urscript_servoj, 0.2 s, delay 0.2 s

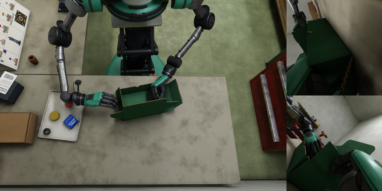R joints 28 42 -24 80 133 -71 -106, 500 -157 82, 25 73 -63, -9 67 74, 44, tips 15 17 124, 21 75 125, 4 77 126, -13 77 122, -27 78 110. L joints 3 38 -30 121 14 -24 -59, 489 89 46, 92 7 -39, -8 100 0, 0, tips 16 -41 124, 24 -53 126, 4 -52 126, -13 -46 120, -27 -49 109. Torso joints 236. Base. Camera 831 -54 1111, -33 5 -94, 7 100 3
servoj([0.4879, 0.7373, -0.4168, 1.3971, 2.3249, -1.2389, -1.8463]) # right
rq_move(139) # right
set_thumb([0.015, 0.017, 0.124]) # right
set_index([0.021, 0.075, 0.125]) # right
set_middle([0.004, 0.077, 0.126]) # right
set_ring([-0.013, 0.077, 0.122]) # right
set_little([-0.027, 0.078, 0.110]) # right
servoj([0.0512, 0.6586, -0.5298, 2.1182, 0.2380, -0.4141, -1.0350]) # left
rq_move(255) # left
set_thumb([0.016, -0.041, 0.124]) # left
set_index([0.024, -0.053, 0.126]) # left
set_middle([0.004, -0.052, 0.126]) # left
set_ring([-0.013, -0.046, 0.120]) # left
set_little([-0.027, -0.049, 0.109]) # left
set_torso([0.236])
set_base([0.000, 0.000, 0.0000])

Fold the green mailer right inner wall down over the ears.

servoj([0.4996, 0.7441, -0.4746, 1.5512, 2.2046, -1.0990, -1.7360]) # right
rq_move(137) # right
set_index([0.021, 0.077, 0.126]) # right
set_ring([-0.013, 0.076, 0.121]) # right
servoj([0.0586, 0.6590, -0.5427, 2.0836, 0.2520, -0.4054, -1.0337]) # left
set_thumb([0.019, -0.074, 0.106]) # left
set_index([0.019, -0.034, 0.117]) # left
set_middle([0.005, -0.043, 0.120]) # left
set_ring([-0.013, -0.047, 0.122]) # left
set_base([0.000, 0.000, 0.0001])
